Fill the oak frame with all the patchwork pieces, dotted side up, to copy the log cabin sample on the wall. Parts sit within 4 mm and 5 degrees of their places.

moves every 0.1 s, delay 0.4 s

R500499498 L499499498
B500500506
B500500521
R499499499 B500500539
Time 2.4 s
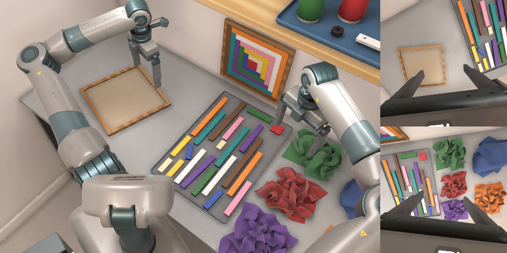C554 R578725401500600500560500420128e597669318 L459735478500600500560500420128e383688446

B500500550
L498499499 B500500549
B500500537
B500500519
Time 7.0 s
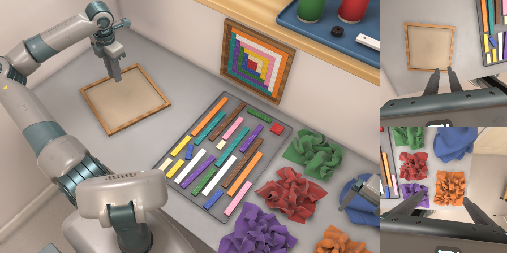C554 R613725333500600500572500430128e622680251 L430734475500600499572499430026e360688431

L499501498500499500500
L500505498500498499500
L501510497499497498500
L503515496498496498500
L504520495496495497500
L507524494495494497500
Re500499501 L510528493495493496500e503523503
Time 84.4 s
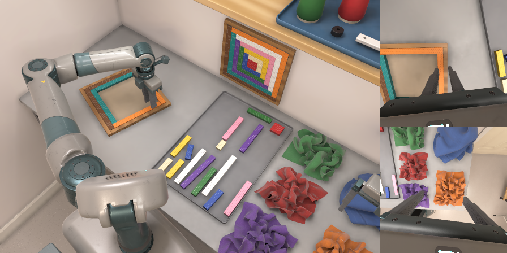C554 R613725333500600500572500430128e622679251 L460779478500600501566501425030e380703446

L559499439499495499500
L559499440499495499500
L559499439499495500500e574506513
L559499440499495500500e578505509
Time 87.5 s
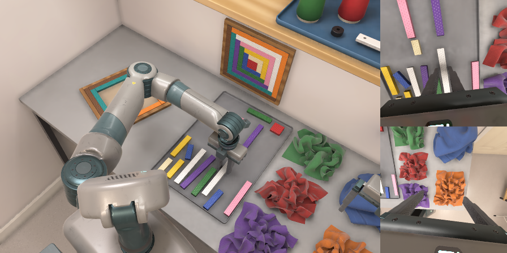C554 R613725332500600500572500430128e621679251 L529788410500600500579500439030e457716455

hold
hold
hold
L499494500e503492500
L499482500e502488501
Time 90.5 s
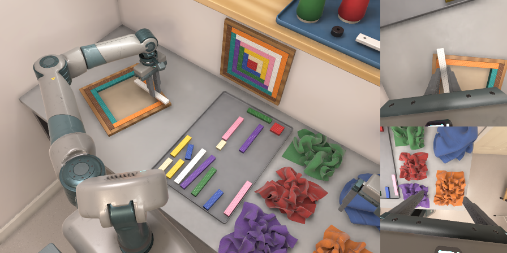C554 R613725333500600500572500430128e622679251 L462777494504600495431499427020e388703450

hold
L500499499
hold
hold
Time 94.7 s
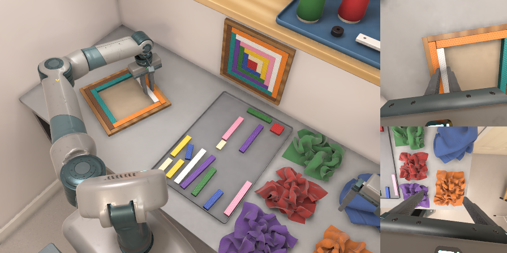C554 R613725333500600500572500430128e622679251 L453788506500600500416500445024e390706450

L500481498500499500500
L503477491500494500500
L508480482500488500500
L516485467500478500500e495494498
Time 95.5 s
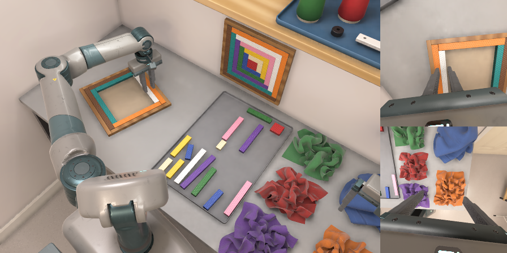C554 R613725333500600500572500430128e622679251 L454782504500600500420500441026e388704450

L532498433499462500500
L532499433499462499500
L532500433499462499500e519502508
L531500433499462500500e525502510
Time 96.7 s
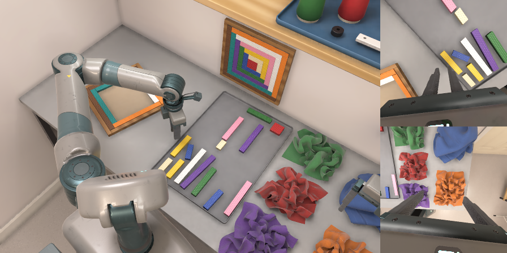C554 R613725333500600500572500430128e622679251 L484779443500600501533501406026e400705454

L515509469499483500500
L507507482499491500500
hold
hold
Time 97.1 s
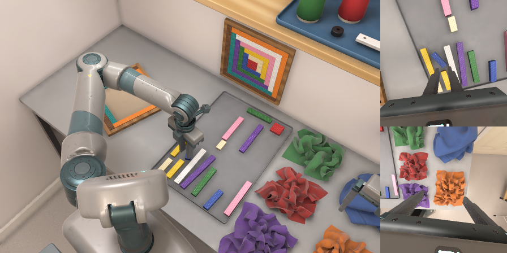C554 R613725333500600500572500430128e622679251 L495780420500600501573501431026e418708458

hold
hold
hold
hold
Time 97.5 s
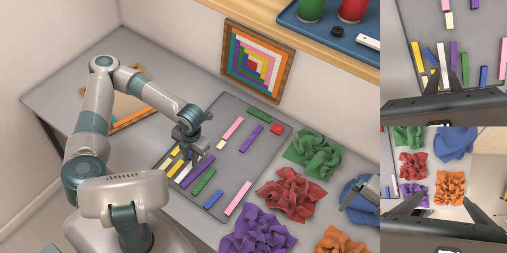C554 R613725333500600500572500430128e622679251 L498782414499600500580501440026e427711458

L499500500
hold
hold
L499499500
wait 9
L499509500
L499517499500500499500
L499520499
L499516499e500506499
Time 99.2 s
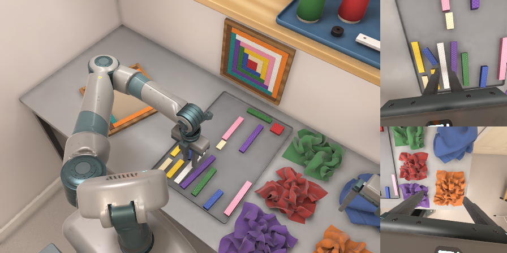C554 R613725333500600500572500430128e622679251 L498782414500600500580500440026e426712458

L500509500
hold
hold
hold
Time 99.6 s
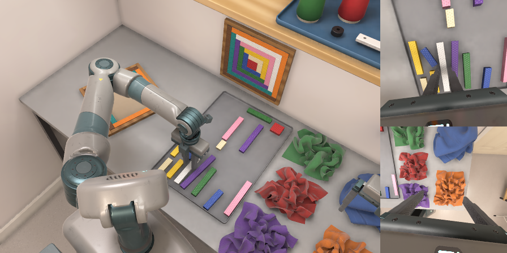C554 R613725333500600500572500430128e622679251 L498787414500600500580500440026e426714458

L499499499500500500473
hold
hold
hold
L499497500
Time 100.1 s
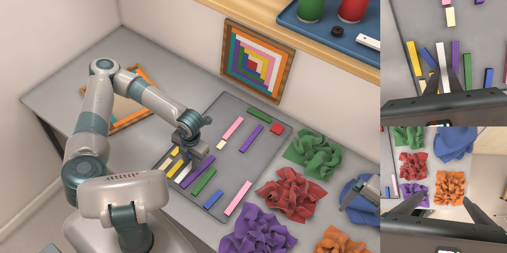C554 R613725332500600500572500430128e622679251 L498789414500600500580500440026e426715458

L499487500
L498477501
L493473506500502500500
L485477515501503500500
L473482530501505499500
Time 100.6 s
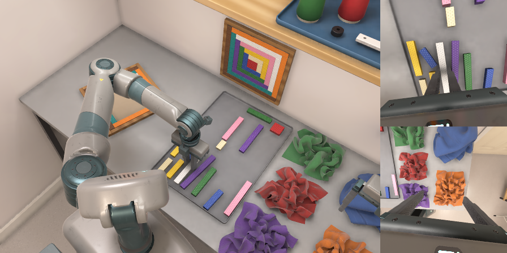C554 R613725333500600500572500430128e622679251 L498789414500600500580500440020e426714458

L462487543501507499500
L452491554501508499500
L448494559502508499500
L446497561502508499500
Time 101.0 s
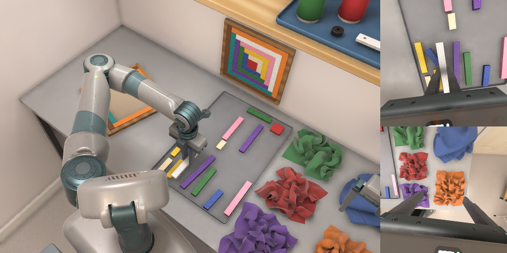C554 R613725332500600500572500430128e622679251 L496781417500600500578500438020e423710458

L445498561502509499500
L446499561502509499500
L445499561502509499500
L446499561502509499500
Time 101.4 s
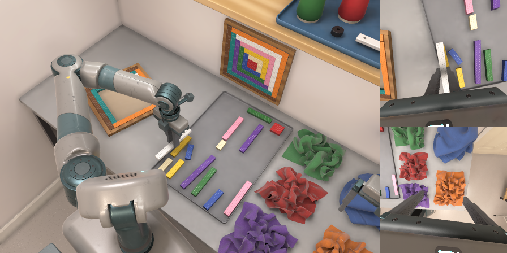C554 R613725333500600500572500430128e622679251 L480778435502600501573499431020e399706454

L446500561502509499500
L450503558502508499500
L455507552502507499500
L465510540502506500500
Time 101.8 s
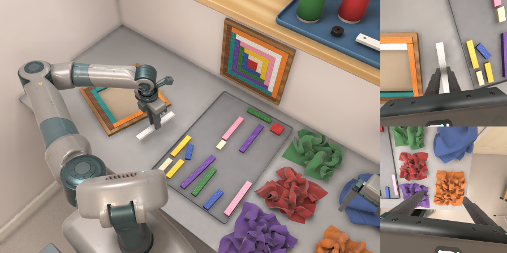C554 R613725333500600500572500430128e622679251 L464778453504600502566499425020e377704444

L475511528502504500500
L486508514
L494504506
hold
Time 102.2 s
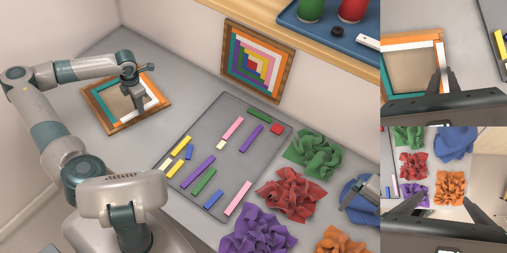C554 R613725333500600500572500430128e622679251 L447779473506600502558499419020e366702437

hold
hold
hold
hold
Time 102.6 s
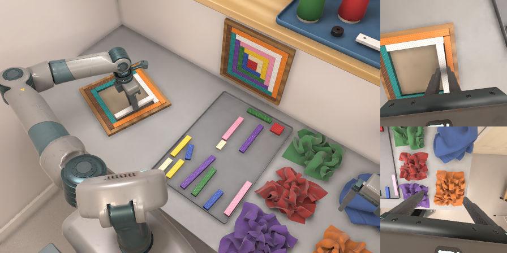C554 R613725333500600500572500430128e622679251 L440782481506600504555500417020e364702435

L501498498
hold
hold
L500499498
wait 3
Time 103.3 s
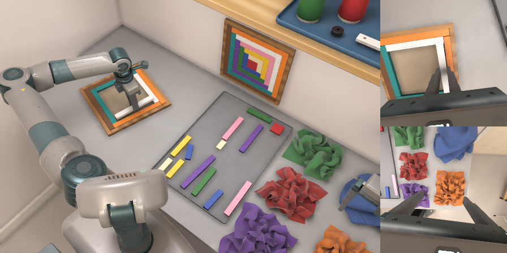C554 R613725333500600500572500430128e622679251 L440782480506600504555500417020e364702435

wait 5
L500505499
L499511499
L498512498
L497507498
L497502498500501500500
L498500498499501501500
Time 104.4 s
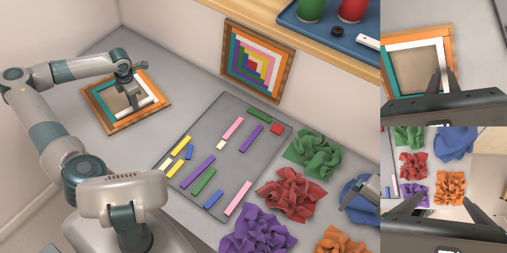C554 R613725333500600500572500430128e622679251 L441783480506600504555500417020e364702435

L499502498498500504500
L500503498497500506500
L501503498497500505500
L502501497
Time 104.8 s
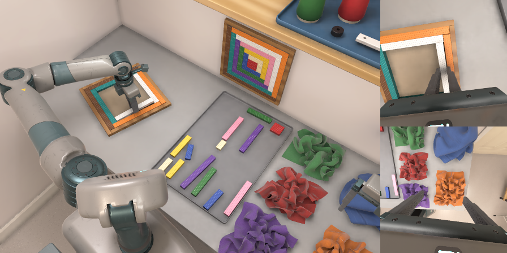C554 R613725333500600500572500430128e622679251 L440786480506600504555500417020e364702435

L502500497
hold
hold
hold
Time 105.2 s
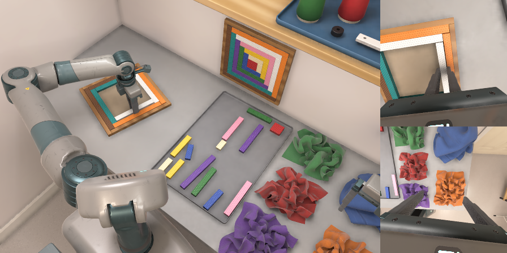C554 R613725333500600500572500430128e622679251 L440787480501600501555500416020e367703437

L501499498500500500510
L501499498500500500509
hold
hold
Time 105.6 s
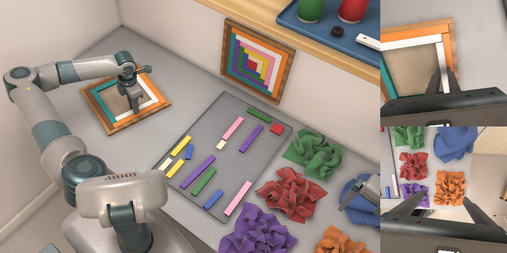C554 R613725333500600500572500430128e622679251 L440788479500600500555500417020e367704438

L499497500
L499489500
L500480498
L506477492e501495502
L513480484500498500500e504496504
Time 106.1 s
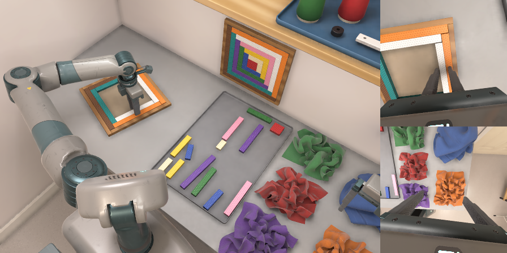C554 R613725333500600500572500430128e622679251 L441788479500600500555500417029e368704438

L525486471500497500500e510497508
L536490459500496500500e516499512
L546493449500495500500
L550495444500495500500
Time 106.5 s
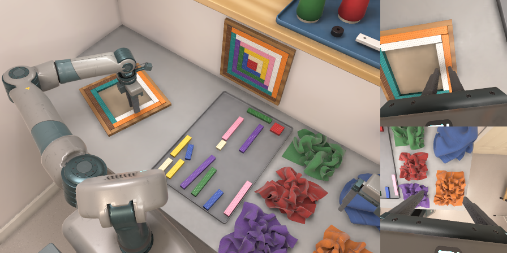C554 R613725333500600500572500430128e622679251 L441783479500600500555500417029e367703437

L551497441499495500500
L551498441499495500500
L551499441499495500500
L551499441499494500500e557506526
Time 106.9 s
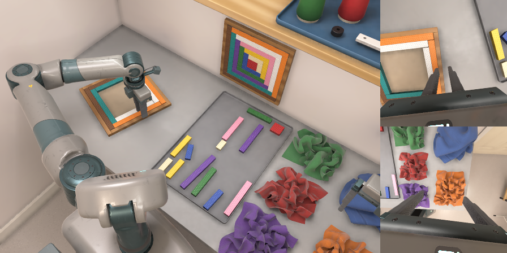C554 R613725333500600500572500430128e622679251 L452779467500600501559500419029e371702440

L552499441499495499500
L552499441499495499500
L552499442499495500500
L551500442499495500500
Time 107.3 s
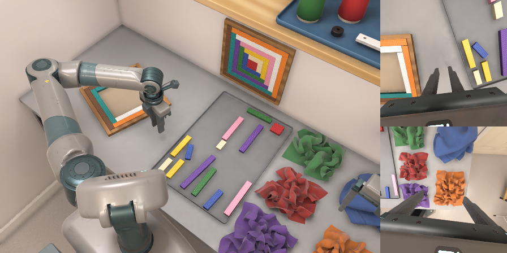C554 R613725333500600500572500430128e622679251 L469779448500600501563501423029e384704448

L548502445500495500500
L543505450500495499500
L533508461
L522509473499497499500
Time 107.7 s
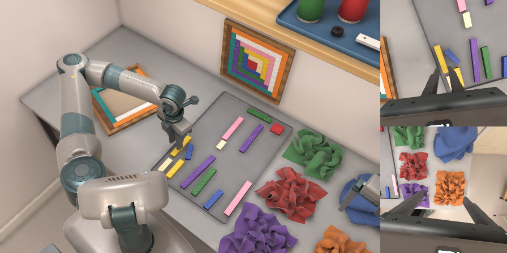C554 R613725333500600500572500430128e622680251 L487779428500600501568500427029e407706456

L512507485
hold
hold
hold
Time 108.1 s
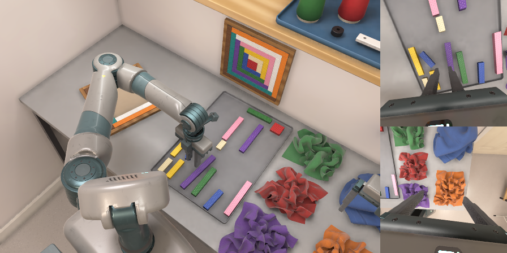C554 R613725333500600500572500430128e622680251 L502780411500600501572501431029e432710459

hold
hold
L498500500
hold
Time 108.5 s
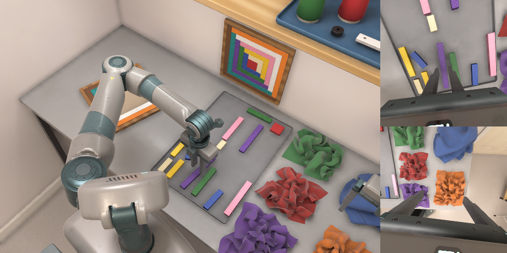C554 R613725332500600500572500430128e622680251 L505782408500600500573500432029e437712459

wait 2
L499508500
L499517501
L499520500
L499516500
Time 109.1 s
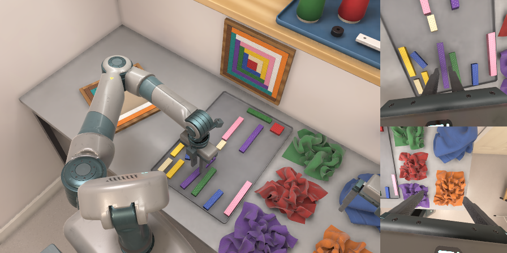C554 R613725332500600500572500430128e622680251 L505782408500600500573500432029e437712459

L499509500
hold
hold
hold
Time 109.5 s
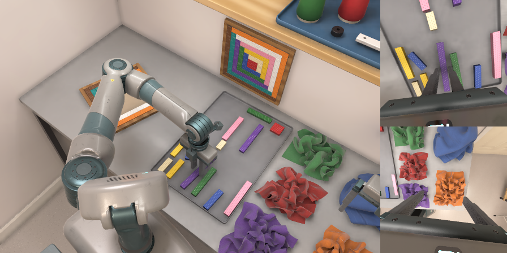C554 R613725332500600500572500430128e622680251 L505787408500600500573500432029e437715458

L499499499500500500470
hold
hold
hold
L500497500
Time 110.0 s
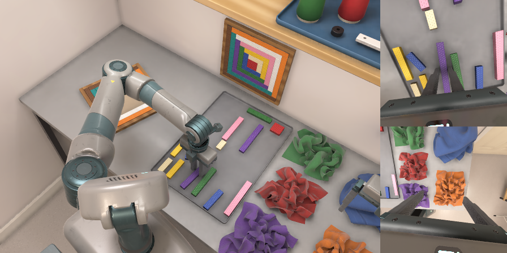C554 R613725332500600500572500430128e622680251 L505789408500600500573500432029e436717458

L500487500
L498477501500501500500
L492473505500505500500
L484476513500511500500
L470482525501519500500
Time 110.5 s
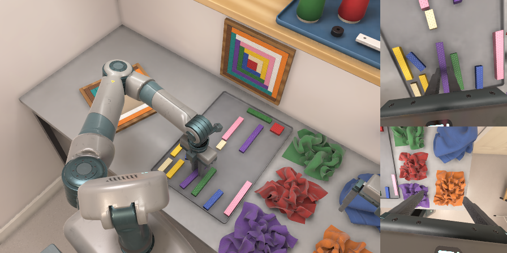C554 R613725332500600500572500430128e622680251 L505789408500600500573500432020e436717458

L457487537501525499500
L447491546501530499500
L442494549501531499500e413488485
L440497551501532499500e413489478
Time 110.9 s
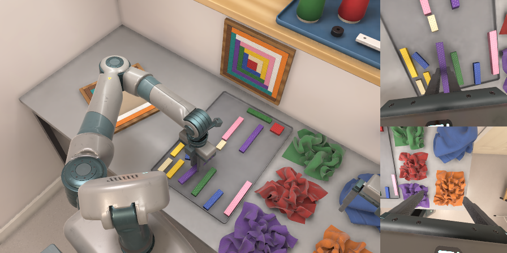C554 R613725332500600500572500430128e622680251 L503781410500600500570500428020e434712459

L440498551501532499500e418489473
L440499551501532499500e423491469
L440499551501532499500e432491467
L440499551501533499500
